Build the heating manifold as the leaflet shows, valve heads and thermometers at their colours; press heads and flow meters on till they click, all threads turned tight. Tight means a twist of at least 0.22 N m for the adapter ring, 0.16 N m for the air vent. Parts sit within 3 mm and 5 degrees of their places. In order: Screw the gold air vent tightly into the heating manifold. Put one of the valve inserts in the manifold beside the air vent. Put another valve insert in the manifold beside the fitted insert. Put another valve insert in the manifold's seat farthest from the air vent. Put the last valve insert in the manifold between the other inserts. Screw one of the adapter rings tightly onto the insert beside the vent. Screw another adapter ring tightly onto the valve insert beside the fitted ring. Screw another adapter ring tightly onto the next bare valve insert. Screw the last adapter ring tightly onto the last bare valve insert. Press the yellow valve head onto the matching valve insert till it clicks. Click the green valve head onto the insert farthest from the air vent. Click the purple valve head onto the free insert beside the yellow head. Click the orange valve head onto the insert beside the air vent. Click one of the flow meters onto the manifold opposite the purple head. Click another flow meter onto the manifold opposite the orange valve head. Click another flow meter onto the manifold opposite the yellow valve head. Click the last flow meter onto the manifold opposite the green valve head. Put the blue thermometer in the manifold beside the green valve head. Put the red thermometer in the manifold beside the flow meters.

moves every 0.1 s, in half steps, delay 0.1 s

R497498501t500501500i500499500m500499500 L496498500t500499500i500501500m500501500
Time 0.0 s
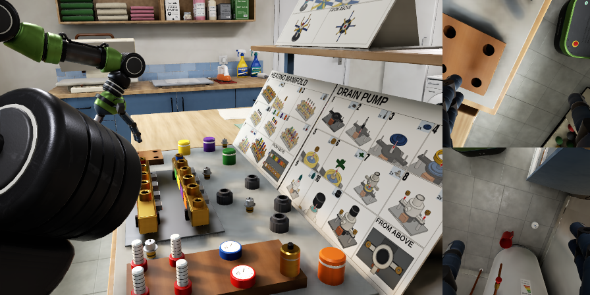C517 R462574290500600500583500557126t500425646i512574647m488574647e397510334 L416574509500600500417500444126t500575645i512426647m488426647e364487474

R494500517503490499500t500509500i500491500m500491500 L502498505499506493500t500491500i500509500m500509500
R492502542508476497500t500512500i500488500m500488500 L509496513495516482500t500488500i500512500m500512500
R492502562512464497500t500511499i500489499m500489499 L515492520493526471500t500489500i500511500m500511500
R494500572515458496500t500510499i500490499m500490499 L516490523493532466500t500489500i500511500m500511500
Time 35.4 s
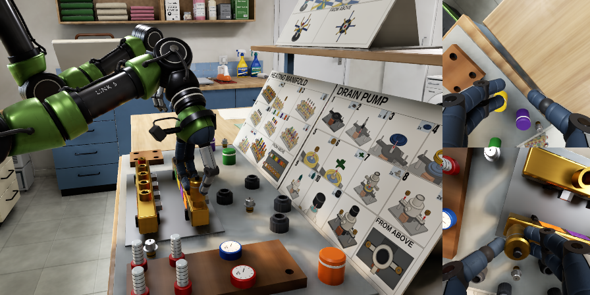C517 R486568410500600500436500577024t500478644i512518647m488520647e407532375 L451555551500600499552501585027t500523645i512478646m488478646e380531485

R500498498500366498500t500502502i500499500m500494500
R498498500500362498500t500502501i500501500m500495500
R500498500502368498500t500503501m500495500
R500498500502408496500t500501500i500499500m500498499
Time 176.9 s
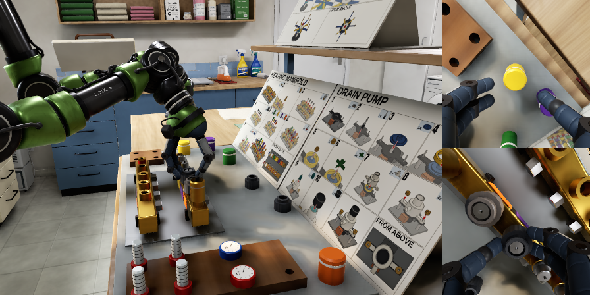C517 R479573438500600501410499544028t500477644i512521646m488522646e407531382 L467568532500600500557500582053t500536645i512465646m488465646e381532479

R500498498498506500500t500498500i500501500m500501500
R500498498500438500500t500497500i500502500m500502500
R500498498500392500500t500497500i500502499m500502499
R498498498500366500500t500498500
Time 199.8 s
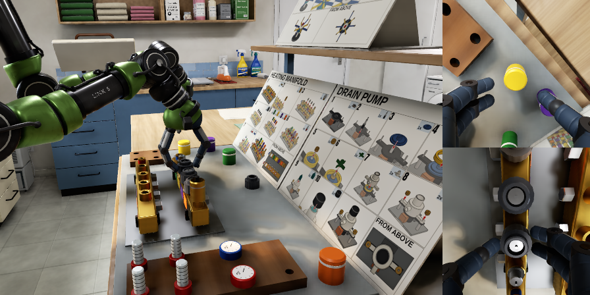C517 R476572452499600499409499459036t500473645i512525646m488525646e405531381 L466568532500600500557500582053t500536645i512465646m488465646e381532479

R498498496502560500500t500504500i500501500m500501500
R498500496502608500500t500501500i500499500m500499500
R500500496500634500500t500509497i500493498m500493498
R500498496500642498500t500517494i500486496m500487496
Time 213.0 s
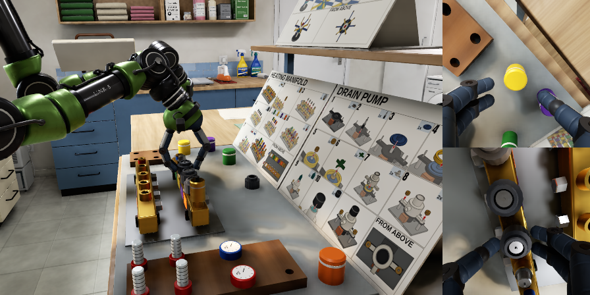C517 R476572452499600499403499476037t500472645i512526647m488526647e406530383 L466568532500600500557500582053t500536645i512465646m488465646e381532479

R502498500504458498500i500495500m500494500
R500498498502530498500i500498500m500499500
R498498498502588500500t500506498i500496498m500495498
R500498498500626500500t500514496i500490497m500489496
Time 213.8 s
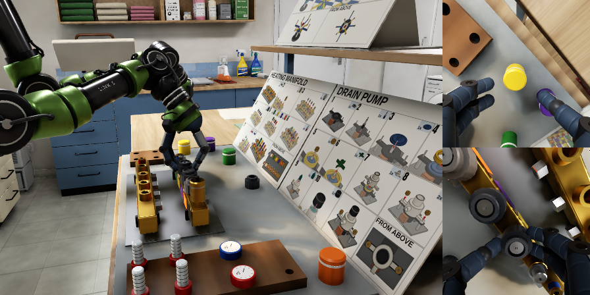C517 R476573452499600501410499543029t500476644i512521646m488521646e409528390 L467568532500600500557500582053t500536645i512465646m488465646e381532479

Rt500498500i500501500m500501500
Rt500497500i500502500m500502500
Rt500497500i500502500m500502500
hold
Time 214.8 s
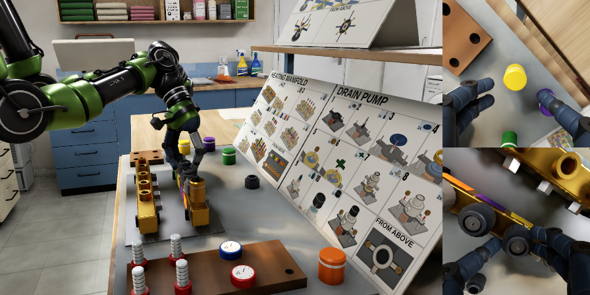C517 R476572452500600500421500561035t500473645i512525646m488525646e411526393 L466568532500600500557500582053t500536645i512465646m488465646e381532479

R498500498500368500500
R498498498500360498500
R500498498502358498500
R500498498502384498500t500503501i500497501m500496501
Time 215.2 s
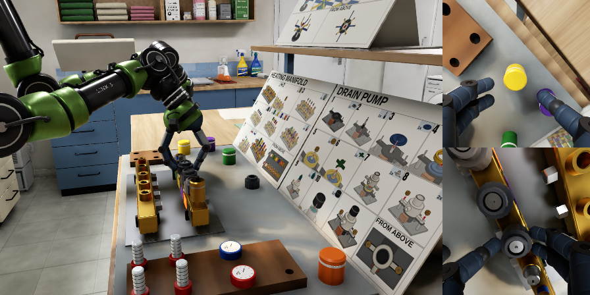C517 R476572452499600499400499496035t500473645i512524646m488525646e406530384 L466568532500600500557500582053t500536645i512465646m488465646e381532479

R502498498502430498500t500499501
R500498498502494498500
R498500498502560500500t500504499m500497499
R498500498502608500500t500513496i500491497m500491497
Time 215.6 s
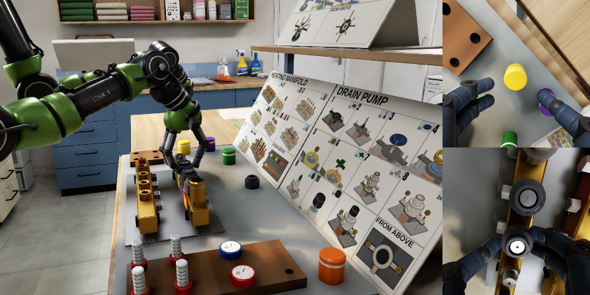C517 R476572452500600499413500450034t500473646i512523647m488523647e405531380 L466568532500600500557500582053t500536645i512465646m488465646e381532479

R500500498500634498500t500521493i500486495m500485495
R500498498500644498500t500522491i500484494m500483494
R500498498500646498500t500522492i500484494m500483494
R498496498500620498500t500511497i500492498m500491498
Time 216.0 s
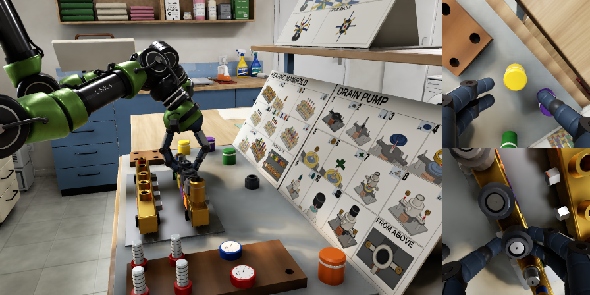C517 R476573452499600500401499515028t500476644i512521646m488522646e407529386 L467568532500600500557500582053t500536645i512465646m488465646e381532479

R498496498498574498500t500499500i500500501m500500501
R500496498498508500500t500498500i500501500m500501500
R500498498498440500500t500497500i500502499m500502499
R500498498500392500500t500498500i500502499m500502499
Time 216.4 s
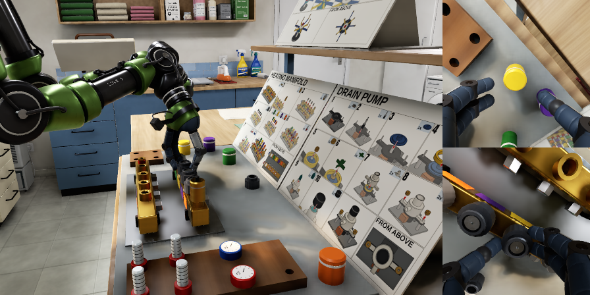C517 R476572452500600501420500560032t500474645i512523647m488523647e411526393 L466568532500600500557500582053t500536645i512465646m488465646e381532479

R498500498500368500500
R498498498500360498500
R498498498500358498500t500501500i500501500m500502500
R500498500502382496500t500503501i500496501m500496501
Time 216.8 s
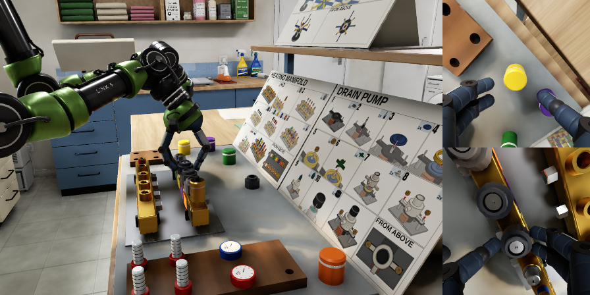C517 R476572452499600499400499497035t500472645i512525646m488525646e406530384 L466568532500600500557500582053t500536645i512465646m488465646e381532479

R502498500502428498500t500499501
R500498500502494498500m500495500
R498498498502562500500t500501500i500499500m500499500
R498500496502610500500t500510497i500492497m500493497
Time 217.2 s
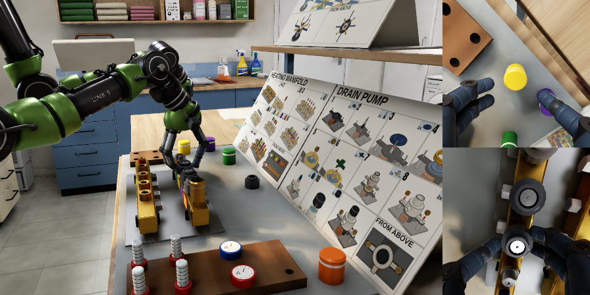C517 R476572452500600499414500450034t500472646i512524647m488523647e404531380 L466568532500600500557500582053t500536645i512465646m488465646e381532479

R500500496502634500500t500519494i500487495m500486495
R500498498500642498500t500524491i500483494m500482494
R500496496498644498500
R500496496498618498500t500511497i500492498m500492498
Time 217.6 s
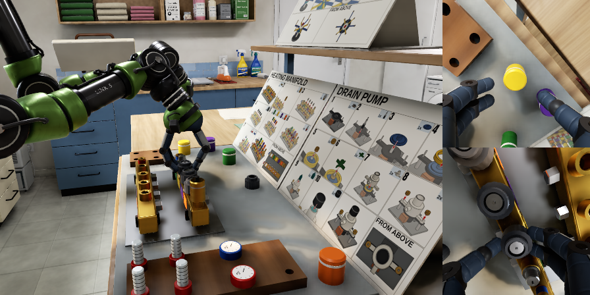C517 R476573452499600501403499526028t500476645i512522646m488521646e409528389 L467568532500600500557500582053t500536645i512465646m488465646e381532479

R500496496498572498500t500499500i500500501m500501500
R498496498498506500500t500497500i500501500m500501500
R498498498500438500500t500496500i500502499m500502499
R498498498500390500500
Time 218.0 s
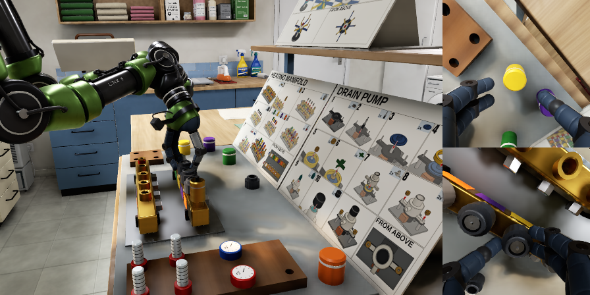C517 R476572452500600500418500558033t500474645i512524647m488524647e410527392 L466568532500600500557500582053t500536645i512465646m488465646e381532479

R500500498500366500500
R500498498500360498500t500501500m500501500
R500498500502358498500t500501500i500502500m500502500
R500498500502382498500t500504501i500496501m500497501
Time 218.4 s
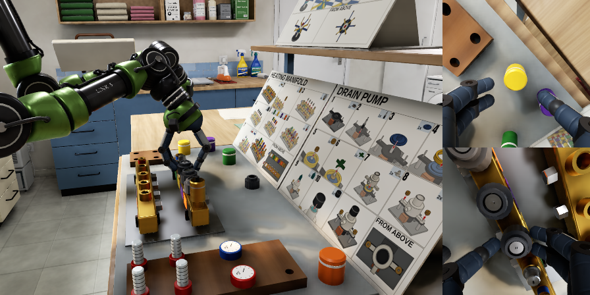C517 R476572452499600499401499487035t500472645i512525646m488525646e405531382 L466568532500600500557500582053t500536645i512465646m488465646e381532479

R502498500504426498500t500500501i500496501
R500498500502494498500t500498500
R498498498502560498500t500501500i500499500m500499500
R498498498500608500500t500510498i500493498m500493498
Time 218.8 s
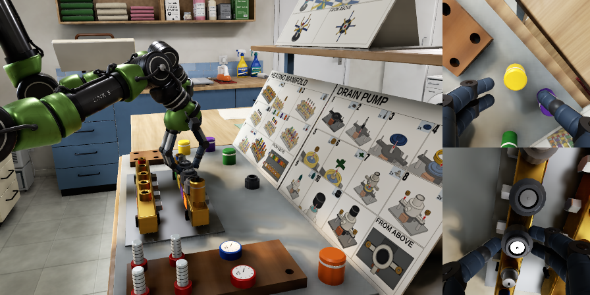C517 R476572452500600500412500453034t500472645i512523647m488524647e405531380 L466568532500600500557500582053t500536645i512465646m488465646e381532479

R500498498502634498500t500519494i500487495m500487495
R500498498500642498500t500523491i500483494m500483494
R500498498500644498500
R500496498498618498500t500511497i500492498m500491498
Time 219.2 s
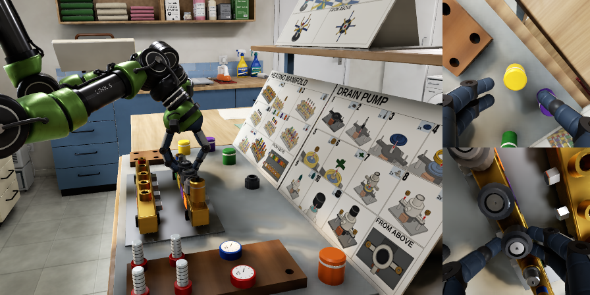C517 R476573452499600501403499525029t500476645i512522646m488522646e409528389 L467568532500600500557500582053t500536645i512465646m488465646e381532479

R500496498498574498500t500499501i500500501m500499500
R500498498498506500500t500497501i500501500m500501500
R500498498500440500500t500496500i500502499m500502499
R500500500500390502500i500502500m500502500
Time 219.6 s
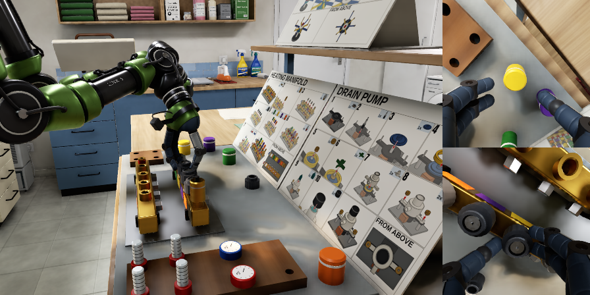C517 R476572452501600500420500561033t500474645i512524647m488524647e411526393 L466568532500600500557500582053t500536645i512465646m488465646e381532479

R498500498500368500500i500501500m500502500
R498498498500360498500t500500501i500502500m500502500
R498498498502358498500t500500501
R500498500502382498500t500504500i500494499m500495500
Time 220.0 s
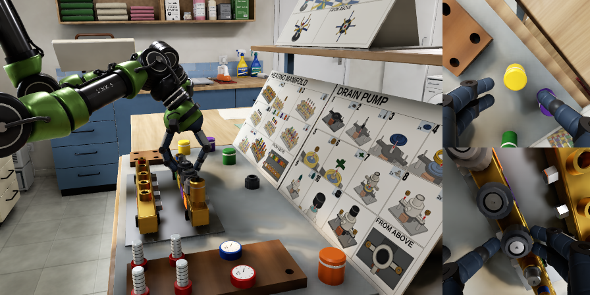C517 R476573452499600499401499487037t500472646i512526647m488526646e405531382 L466568532500600500557500582053t500536645i512465646m488465646e381532479

R502498500502428498500t500506500i500495500m500496500
R500498500502494498500i500495500m500495500
R498498498502560498500t500501500i500499500m500499500
R498498498502608500500t500508497i500492497m500493498
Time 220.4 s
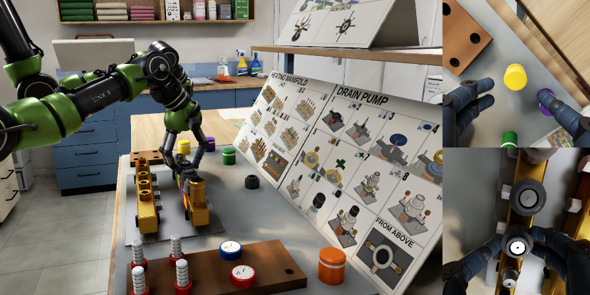C517 R476572452500600499413500450032t500475646i512524647m488524647e405531380 L466568532500600500557500582053t500536645i512465646m488465646e381532479

R498498496502634500500t500517493i500486495m500487496
R500498498500642498500t500523490i500483494m500483494
R498498498498644498500t500522491
R498496496498618498500i500483494m500483494
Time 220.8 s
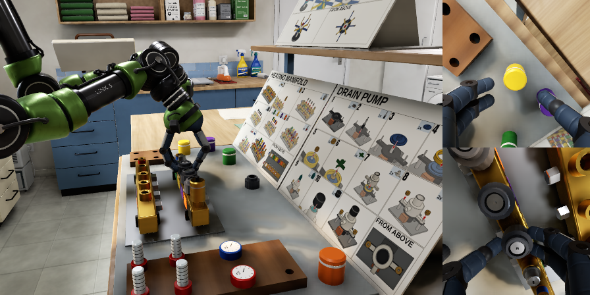C517 R476573452499600501401499516029t500477645i512522646m488522646e407530386 L467568532500600500557500582053t500536645i512465646m488465646e381532479

R498496498498574498500
R498496498498534500500m500482494
R500498500
hold
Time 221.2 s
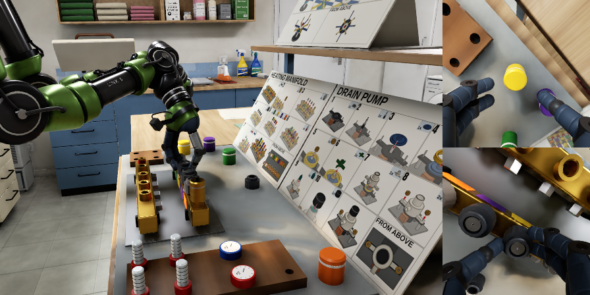C517 R476572451501600500422501562028t500478644i512521646m488524646e411526393 L466568532500600500557500582053t500536645i512465646m488465646e381532479

hold
R500498500502500500500t500515495i500487496m500485495
Rt500505499i500496499m500495499
R500498500502498500500t500499500i500501500m500501500
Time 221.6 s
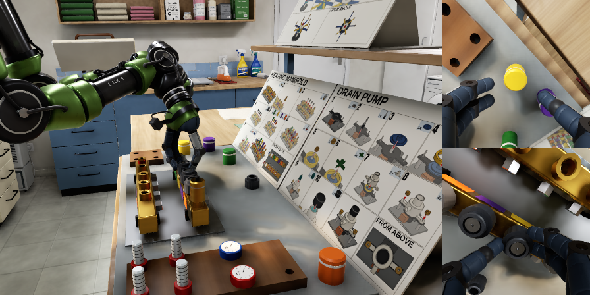C517 R476572451501600500422501563028t500478644i512522646m488524646e411526393 L466568532500600500557500582053t500536645i512465646m488465646e381532479

R500498500500490500500t500498500i500502500m500502500
R500500500500452502500t500498500i500502500m500502500
R500500500500410502500
R498500500500376500500t500499500
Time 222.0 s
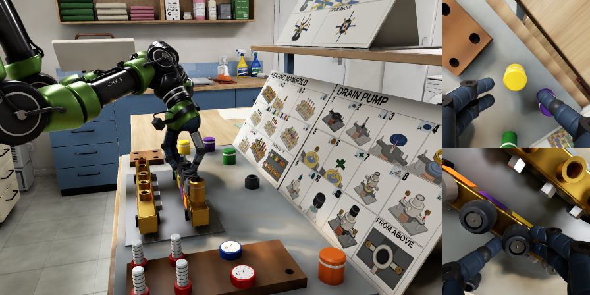C517 R476573452499600500410500544034t500474644i512525647m488526647e410528390 L467568532500600500557500582053t500536645i512465646m488465646e381532479

R498498500502364498500
R498498498502360498500
R500496498502366498500t500498501i500496500m500495500
R500496500502406498500i500495500
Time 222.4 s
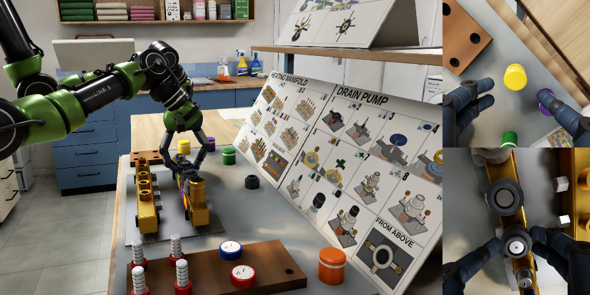C517 R476573452499600499403499476035t500474644i512525646m488527647e406531383 L466568532500600500557500582053t500536645i512465646m488465646e381532479

R500498500m500495500
Ri500500499m500498500
R500500498502506500500t500508498i500493498m500494498
R500500498500548500500t500517495i500486496m500487496
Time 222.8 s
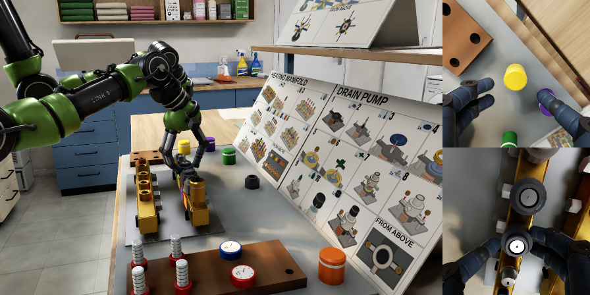C517 R476572452500600500415500448033t500473645i512524647m488523647e404532379 L466568532500600500557500582053t500536645i512465646m488465646e381532479

R500500496500592500500t500522492i500481494m500482494
R500498496500624500500
R500498498500638498500m500481493
R498498500500644498500m500480493
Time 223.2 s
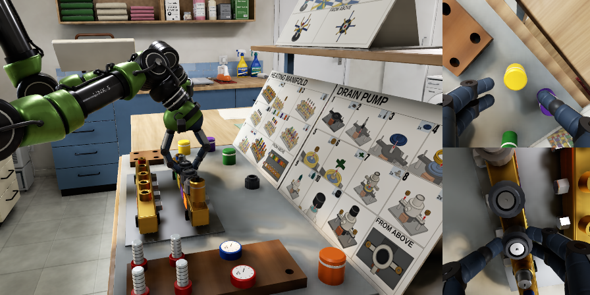C517 R476572451499600500400499504027t500477644i512519646m488523647e406530385 L467568531500600500557500582053t500536645i512465646m488465646e381532479

R500498502500638498500i500487496
R502498504500600498500i500489497m500477492
R506496506500556496500i500489496m500480493
hold
